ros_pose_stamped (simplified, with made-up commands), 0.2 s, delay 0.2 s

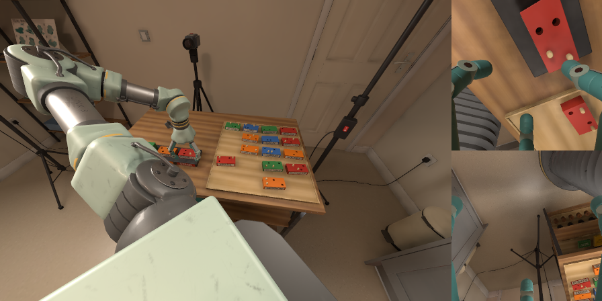R 312 -247 295, 0 0 -100, 0 100 0, 142, tips 0 -82 147, 71 41 147, -71 41 147. L 198 541 95, -1 0 -100, 66 75 -1, 85, tips 0 51 147, 44 -25 147, -44 -26 147. Base. Head 55 45. Camera 70 68 576, 40 58 -71, 82 -57 0
right_pose: {position: {x: 0.3124, y: -0.2474, z: 0.2946}, orientation: {x: 0.000, y: -1.000, z: 0.001, w: 0.001}}
right_gripper: {position: 0.1421}
right_thumb: {thumb_x: 0.0000, thumb_y: -0.0818, thumb_z: 0.1467}
right_index: {index_x: 0.0707, index_y: 0.0408, index_z: 0.1467}
right_middle: {middle_x: -0.0707, middle_y: 0.0408, middle_z: 0.1467}
left_pose: {position: {x: 0.1980, y: 0.5414, z: 0.0953}, orientation: {x: -0.353, y: -0.936, z: 0.002, w: 0.004}}
left_gripper: {position: 0.0852}
left_thumb: {thumb_x: 0.0000, thumb_y: 0.0507, thumb_z: 0.1468}
left_index: {index_x: 0.0435, index_y: -0.0253, index_z: 0.1467}
left_middle: {middle_x: -0.0438, middle_y: -0.0256, middle_z: 0.1465}
base: {forward: 0.0000, left: 0.0000, turn_left: 0.000}
head: {pan: 0.960, tilt: 0.785}

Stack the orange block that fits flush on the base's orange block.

right_pose: {position: {x: 0.3123, y: -0.2473, z: 0.2948}, orientation: {x: 0.000, y: -1.000, z: 0.000, w: 0.001}}
left_pose: {position: {x: 0.2768, y: 0.4375, z: 0.0839}, orientation: {x: -0.344, y: -0.939, z: 0.002, w: 0.004}}
left_gripper: {position: 0.0855}
left_thumb: {thumb_x: 0.0000, thumb_y: 0.0509, thumb_z: 0.1468}
left_index: {index_x: 0.0438, index_y: -0.0253, index_z: 0.1467}
left_middle: {middle_x: -0.0437, middle_y: -0.0259, middle_z: 0.1466}
